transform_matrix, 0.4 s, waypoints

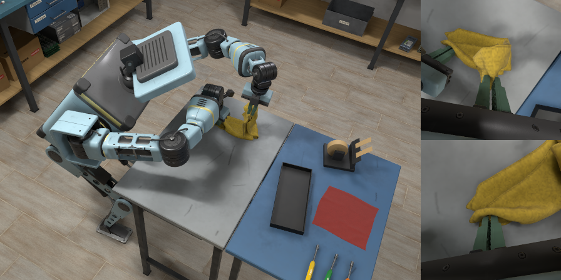R 473 155 840, 9 25 -97, 95 -31 1, 3. L 608 153 956, -10 -1 -100, 100 -1 -10, 6. Base. Camera 757 -1000 2061, -17 64 -75, 94 32 6
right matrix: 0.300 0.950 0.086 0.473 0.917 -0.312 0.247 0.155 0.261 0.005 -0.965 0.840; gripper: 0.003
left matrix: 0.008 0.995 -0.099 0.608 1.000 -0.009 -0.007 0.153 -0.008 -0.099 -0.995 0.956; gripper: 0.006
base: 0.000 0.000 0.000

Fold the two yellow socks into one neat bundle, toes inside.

right matrix: 0.300 0.950 0.086 0.473 0.918 -0.312 0.246 0.155 0.260 0.005 -0.965 0.838; gripper: 0.005
left matrix: 0.009 0.996 -0.087 0.607 1.000 -0.010 -0.010 0.153 -0.011 -0.087 -0.996 0.967; gripper: 0.004
